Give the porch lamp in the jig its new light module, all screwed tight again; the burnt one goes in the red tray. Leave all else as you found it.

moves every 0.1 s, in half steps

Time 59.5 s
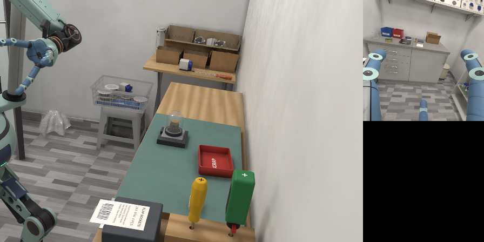C526 R397585486478511403409533525142t500418647i571541647m429541647e349522523

hold
B504502500
B516507500
B530513500
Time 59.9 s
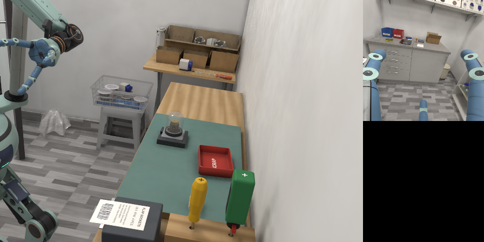C526 R401585486478511403409533524142t500418647i571541647m429541647e351522522

B542518500
B549521500
B549521500
B542518500
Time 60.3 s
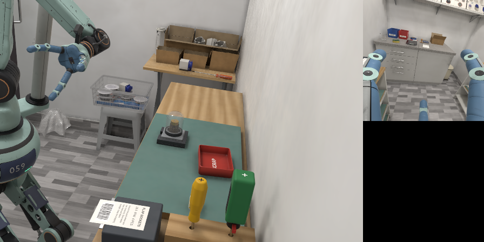C526 R424586482478511403409533525142t500418647i571541647m429541647e373522519

B531513501
B515507501
hold
hold
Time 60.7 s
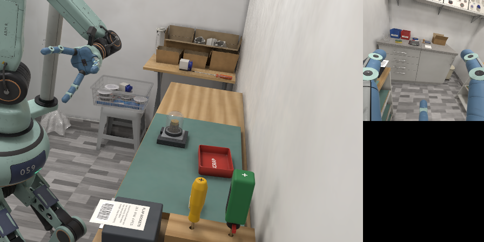C526 R431585482478511403409533525142t500418647i571541647m429541647e382522518

hold
hold
hold
hold
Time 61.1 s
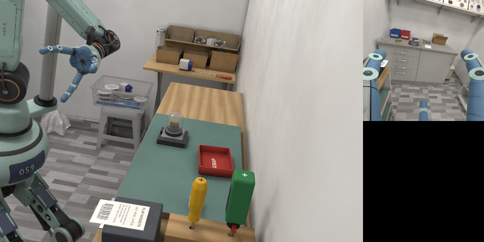C526 R430586482478511403409533524142t500418647i571541647m429541647e382522518

R501502502502502499500t500501500i499500500m501500500
R512516506512508493500t500512500i490494500m510494500
R526530510521516488500
R533534515527518486500t500510499i491495499m509495499
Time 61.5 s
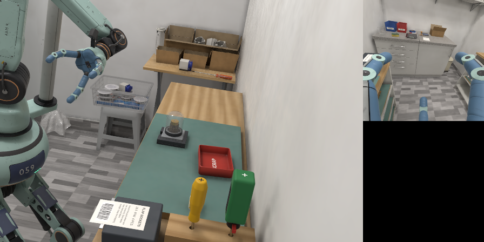C526 R434590484471523407413535535125t500429647i561535647m439535647e385522519

R536536520529518485500t500507499i492496499m508496499
R538536521527520483500t500506500i496498500m504498500
R540536521526520482500t500502500i499499500m501499500
R543534525528518480500t500508502i482489501m518489501
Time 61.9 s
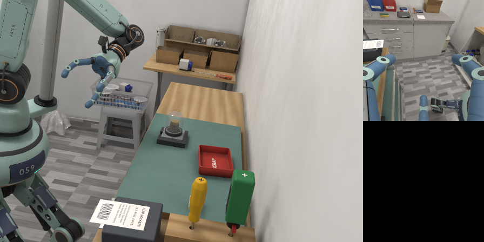C526 R442599489462545419425536555113t500436647i556532647m444532647e392524521

R546532525528516480500t500499500i498499500m502499500
R550530527527518479500t500510500i486492500m514492500
R553530527527518479500t500498499i507504499m493504499
R554528529527518479500
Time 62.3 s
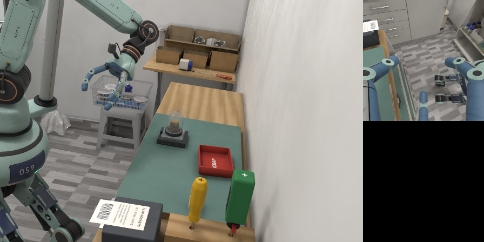C526 R453606495461566436439534572098t500440647i548528647m452528647e399526521

R557524529524516478500
R561522528524516478500
R564520528525518477500m498501500
R567518529525518477500
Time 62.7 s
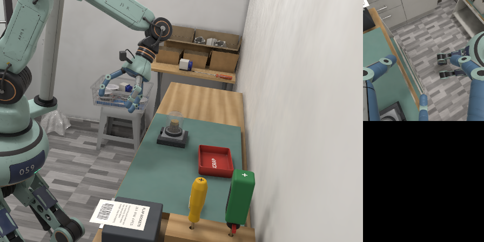C526 R466612502465582454455528585109t500437647i554531647m446531647e406528521

R569514529524516476500
R571510528524516476500
R571508525524518476500
R574504525523518474500
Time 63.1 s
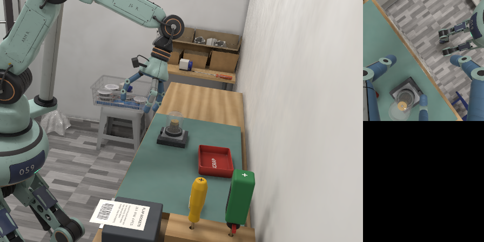C526 R482614509475593474472519594109t500437647i554531647m445531647e413532521

R577500523523518474500
R579496521523516474500
R579494519523516474500
R578490517523516474500
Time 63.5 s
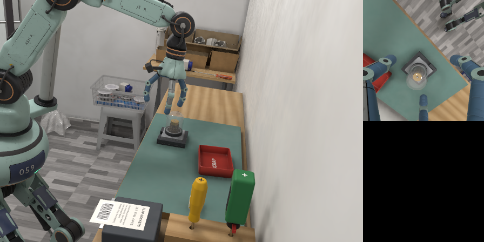C526 R500613514491599492487506599109t500437647i554531647m445531647e419535520

R574488515520522477500
R545492508510554484500
R515498503504586492500
R500498500502600496500
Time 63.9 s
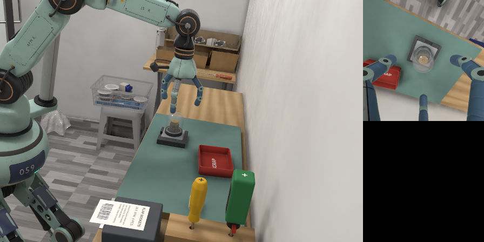C526 R509612516500600500535500594109t500437647i554531647m445531647e422538519

R497498500502602499500
R500500500500602500500
R500502500500604500500
R500502500502604499500
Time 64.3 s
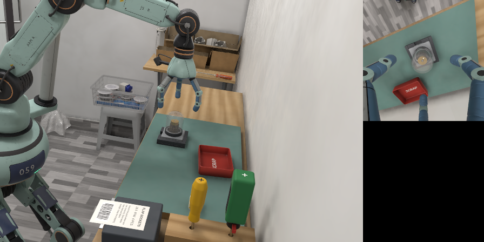C526 R509612516500600500590500543109t500437647i554531647m445531647e422537519

R500500500502604499500
R500500500502604499500
R500500500500604500500
R500500500500602500500
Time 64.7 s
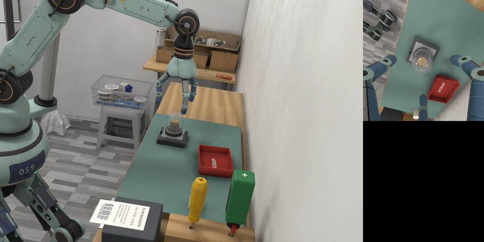C526 R509612516500600499594500466109t500437647i554531647m445531647e421537519

R500500500502604499500
R500500500502602499500
R500500500502604499500
R500500500502604499500
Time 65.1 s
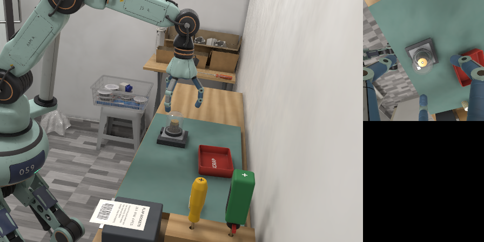C526 R509612516500600500543500410109t500437647i554531647m445531647e421537519

R500500500502602499500
R500500500502602499500
R500500500500602500500
R500500500500604500500
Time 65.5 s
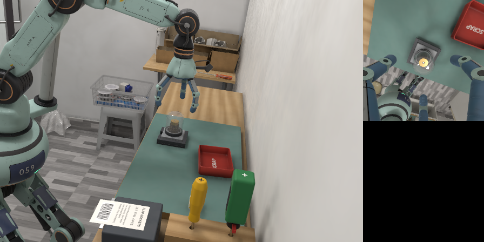C526 R509612516500600500467500405109t500437647i554531647m445531647e421537519

R498500501502604499500
R498500501502604499500
R500500500502596499500
R502500499500560500500
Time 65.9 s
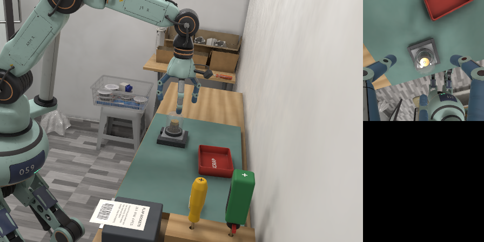C526 R508612516501600500413500451109t500437647i554531647m445531647e421537519

R500500500
R500500500500502500500
hold
R500506500500502500500t500507500i495497500m505497500
R500540500500516500500t500513500i489494500m510494500
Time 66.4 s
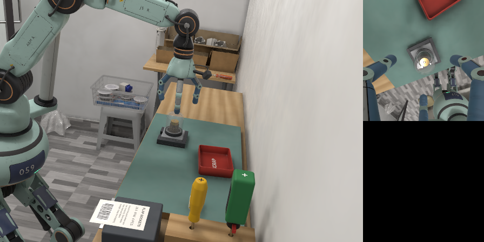C526 R508613516500600500411500454107t500439647i553531647m446531647e421537519

R499574498500530500500i489494500m510494500
R497578497500534500500t500507500i489494500m510494500
R499560498500532500500t500503500i490494500m510494500
R497542500500522500500t500503500i490494500m510494500
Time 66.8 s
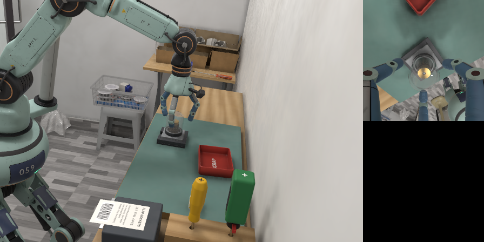C526 R508627516500600500403500476079t500450647i539523647m459523647e424539518

R497528500t500507500i490494500m511494500
Rt500512500i490494500m511494500
Rt500512500i491495500m511494500
R502500499t500512500i500500499m501499500
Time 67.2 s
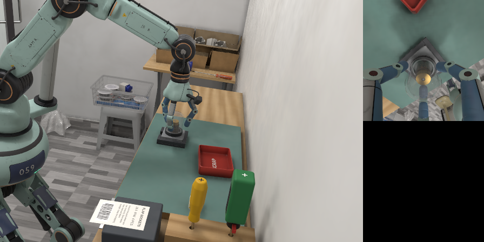C526 R508631516500600500402500480056t500462647i530517647m470517647e425540518

R502500499500492500500t500501500i496498499m504498499
R500500500500454500500t500506498i487492496m514493495
R500500500500412500500t500514494i477486490m525487489
R503500500500392500500t500520492i473481486m530485485
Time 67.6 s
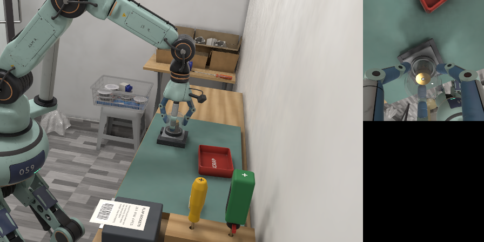C526 R507631516500600500414500449052t500465646i527521646m470512646e425540518

R503500500500388500500i475477486m531491487
R501498502500388500500i477475487
R501498502499388498500m531492487
R503500500499388498500m529491487
